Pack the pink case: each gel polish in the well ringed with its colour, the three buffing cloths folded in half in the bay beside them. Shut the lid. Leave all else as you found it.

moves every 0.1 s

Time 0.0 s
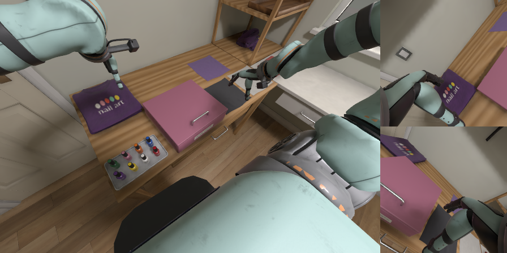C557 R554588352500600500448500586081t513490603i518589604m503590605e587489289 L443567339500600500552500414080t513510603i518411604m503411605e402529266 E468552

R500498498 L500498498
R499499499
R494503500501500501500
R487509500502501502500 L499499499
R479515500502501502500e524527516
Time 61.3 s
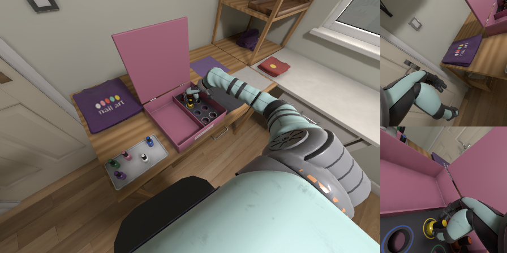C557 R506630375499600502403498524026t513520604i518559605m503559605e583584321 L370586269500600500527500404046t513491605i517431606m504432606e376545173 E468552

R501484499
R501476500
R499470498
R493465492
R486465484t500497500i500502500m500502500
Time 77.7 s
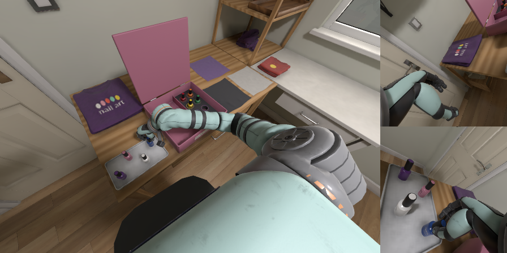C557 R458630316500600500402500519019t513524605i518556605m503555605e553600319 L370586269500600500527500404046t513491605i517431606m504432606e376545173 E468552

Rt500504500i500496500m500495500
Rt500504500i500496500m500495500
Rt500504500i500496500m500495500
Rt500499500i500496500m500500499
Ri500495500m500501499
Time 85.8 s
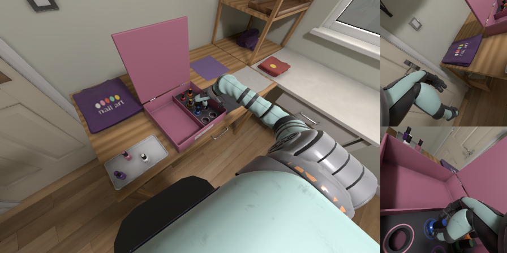C557 R517630362499600500402499519026t512520604i517559606m503558605e592590309 L370586269500600500527500404046t513491605i517431606m504432606e376545173 E468552

Re509477510
Re512467514
Re510465515
Re506465515
Re503467513
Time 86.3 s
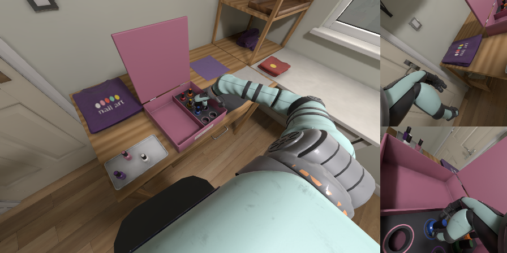C557 R517630362499600500402499519026t512520604i517559606m503558605e597574316 L370586269500600500527500404046t513491605i517431606m504432606e376545173 E468552

Re500475510
hold
hold
R501492499t500499500i500501500m500501500
R500484499
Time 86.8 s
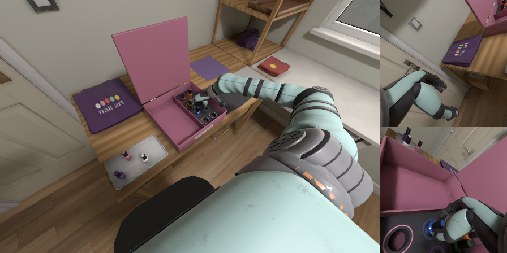C557 R517628362499600500402499519027t512519604i517559606m503559605e597567318 L370586269500600500527500404046t513491605i517431606m504432606e376545173 E468552

R500476499
R499470498
R494465492
R487464485t500498500i500502500m500503500
R478475476500499500500t500497500i500503500
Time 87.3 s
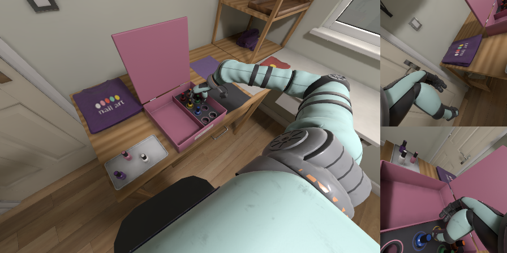C557 R512611358499600500402499519030t512518604i518561606m503561605e599557319 L370586269500600500527500404046t513491605i517431606m504432606e376545173 E468552

R471488469500497500500m500503500
R469495467499497501500
R468498466499497501500
R468499466500497500500
R469498466500497500500
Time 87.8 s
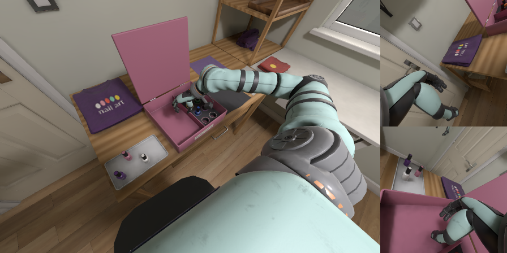C557 R495610340500600500401499513034t512516604i518563606m503563605e591561325 L370586269500600500527500404046t513491605i517431606m504432606e376545173 E468552

R469498465
R469499465500498500500
R468499466500497500500
R468498466
R469498466500498501500
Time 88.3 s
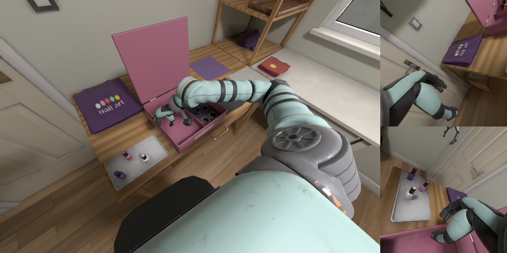C557 R477610321500600500400500509034t512516604i518563606m503563605e575571331 L370586269500600500527500404046t513491605i517431606m504432606e376545173 E468552

R469499466500497501500
R469499466500497500500
R469498466499497500500
R470498466
R470499466500498500500
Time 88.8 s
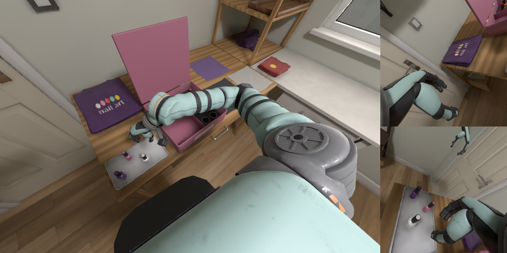C557 R459610303500600500400500505034t512516604i518563606m503563605e551578334 L370586269500600500527500404046t513491605i517431606m504432606e376545173 E468552

R469499466500497500500e453511493
R469498466500497501500e454510490
R470498466500498501500e456507488
R470500467500498500500
R472507469500497500500
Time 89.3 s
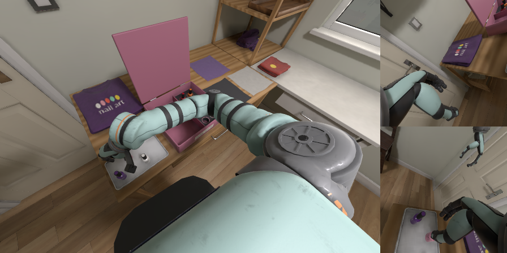C557 R441611285501600500400501500034t512516604i518563606m503563605e525582329 L370586269500600500527500404046t513491605i517431606m504432606e376545173 E468552

R476516473
R485524482500499501500
R495529492
R500528498
R502524500
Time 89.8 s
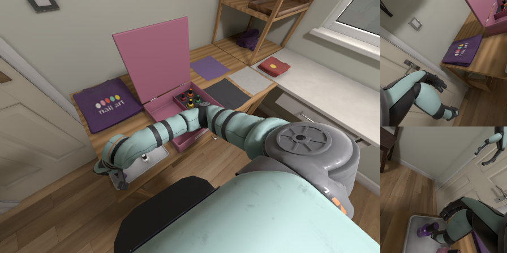C557 R435625278501600500400501498034t512516604i518563606m503563605e519590321 L370586269500600500527500404046t513491605i517431606m504432606e376545173 E468552

R502517500
R501511500
R501506500
hold
hold
Rt501504500i500495499m500497500
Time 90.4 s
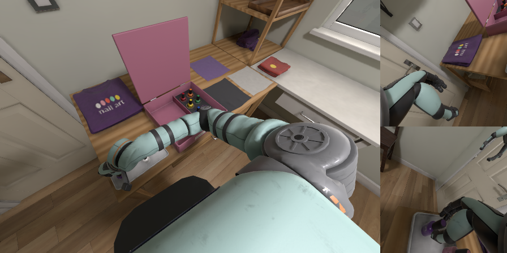C557 R435630278500600500400500498034t512516604i518563606m503563605e520593319 L370586269500600500527500404046t513491605i517431606m504432606e376545173 E468552

Rt501506500i500493499m500495500
Ri500494500
Rt500505500i500496500m500495500
Rt500504500i500496500m500495500
Rt500504500i500495500m500495500
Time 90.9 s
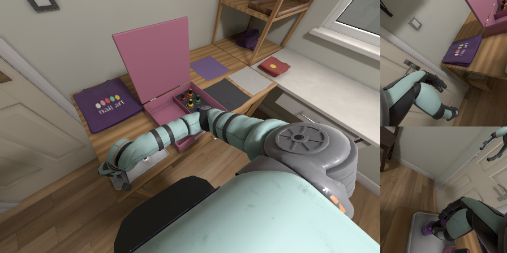C557 R435630278500600500400500498019t513524604i518554605m503556605e520593319 L370586269500600500527500404046t513491605i517431606m504432606e376545173 E468552

Rt500504500i500496500m500495500
Rt500504500i500495500m500495500
Rt500499500i500499500m500495500
Rm500495500
Rt500505499i500497499m500499500
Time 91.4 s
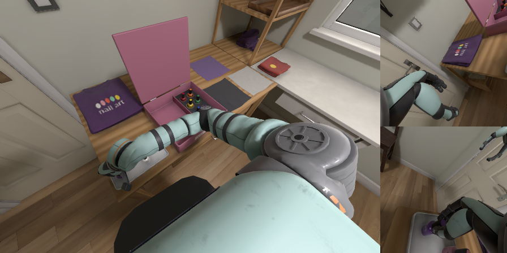C557 R435630278500600500400500498014t513524605i518551606m503549606e520593319 L370586269500600500527500404046t513491605i517431606m504432606e376545173 E468552

Rt501513497i500493498m500499499
Rt501515495i500491497m501498498
Rt501513496
Ri499491497m500496498
Rm500495498
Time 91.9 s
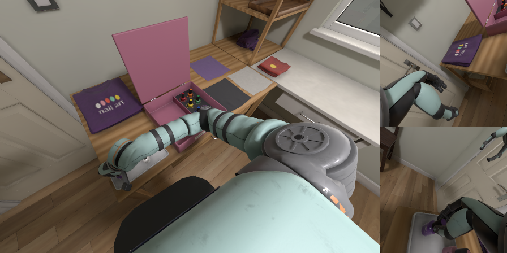C557 R435630278500600500400500498010t513527604i518550605m504550605e520593319 L370586269500600500527500404046t513491605i517431606m504432606e376545173 E468552

Rt501512496i499490497
R501497499t501513496
R501492499
R501485500t501514496
R502476500i499490496
